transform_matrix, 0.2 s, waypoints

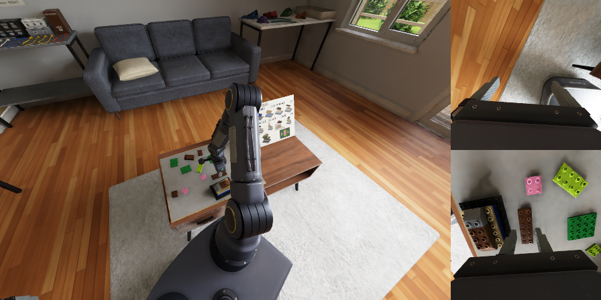R 363 -383 477, 0 0 -100, 91 -42 0, 38. L 421 437 597, 0 0 -100, 0 -100 0, 110. Base. Head -49 50. Camera 23 -58 1244, 42 -48 -77, -75 -66 0
right matrix: 0.422 0.907 -0.005 0.363 0.907 -0.422 -0.001 -0.383 -0.003 -0.004 -1.000 0.477; gripper: 0.038
left matrix: 1.000 0.000 -0.002 0.421 0.000 -1.000 -0.001 0.437 -0.002 0.001 -1.000 0.597; gripper: 0.110
base: 0.000 0.000 0.000
head: -0.847 0.878

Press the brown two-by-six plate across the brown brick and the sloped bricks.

right matrix: 0.421 0.907 -0.002 0.364 0.907 -0.421 -0.002 -0.384 -0.003 -0.001 -1.000 0.457
left matrix: 1.000 0.000 -0.001 0.421 0.000 -1.000 -0.001 0.437 -0.001 0.001 -1.000 0.597
base: 0.000 0.001 0.000
